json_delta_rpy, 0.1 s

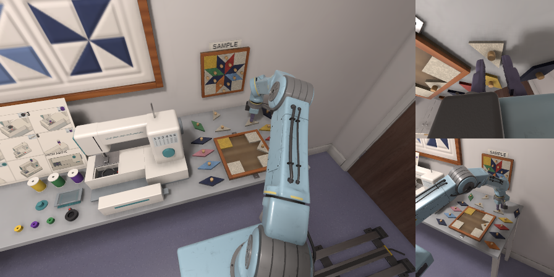R 674 -254 43, 0 1 -100, 87 -49 0, 27. Camera 16 164 717, 65 -18 -74, -27 -96 0

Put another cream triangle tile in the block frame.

{"arm": {"position": {"x": 0.2, "y": 0.0, "z": -5.2}, "rotation": {"roll": -0.2, "pitch": 0.1, "yaw": 0.0}}}
